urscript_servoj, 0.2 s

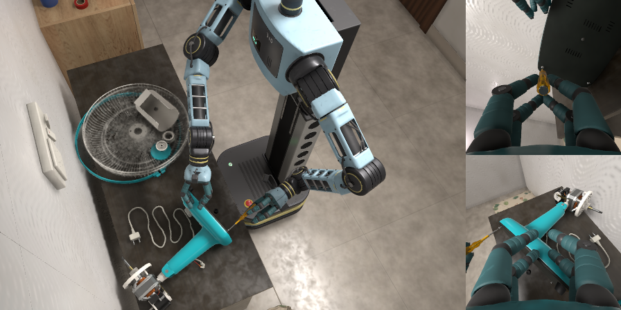R joints 55 -18 -86 54 -137 38 -73, 462 291 969, 32 63 -71, 88 -47 -1, 14, tips 19 -15 131, 19 15 131, -19 15 131, -19 -14 131. L joints -28 65 -54 104 -84 -80 168, 298 384 911, 97 23 -11, 0 -42 -91, 8, tips 19 11 131, 19 -13 131, -19 -6 130, -19 5 130. Torso joints 835. Camera 596 772 2234, -22 -42 -88, -92 39 4
servoj([0.9610, -0.3054, -1.4928, 0.9415, -2.3915, 0.6672, -1.2814]) # right
rq_move(224) # right
set_thumb([0.019, -0.015, 0.131]) # right
set_index([0.019, 0.015, 0.131]) # right
set_middle([-0.019, 0.015, 0.131]) # right
set_ring([-0.019, -0.014, 0.131]) # right
servoj([-0.4890, 1.1424, -0.9388, 1.8175, -1.4610, -1.3984, 2.9323]) # left
rq_move(237) # left
set_thumb([0.019, 0.011, 0.131]) # left
set_index([0.019, -0.013, 0.131]) # left
set_middle([-0.019, -0.006, 0.130]) # left
set_ring([-0.019, 0.005, 0.130]) # left
set_torso([0.835])

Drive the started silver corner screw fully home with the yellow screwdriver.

servoj([0.9553, -0.3159, -1.4982, 0.9192, -2.3939, 0.6571, -1.2859]) # right
rq_move(223) # right
set_ring([-0.019, -0.026, 0.134]) # right
servoj([-0.4837, 1.1440, -0.9354, 1.8140, -1.4564, -1.3902, 2.9351]) # left
rq_move(255) # left
set_thumb([0.019, 0.000, 0.127]) # left
set_index([0.020, 0.005, 0.123]) # left
set_middle([-0.019, 0.009, 0.123]) # left
set_ring([-0.019, -0.009, 0.123]) # left
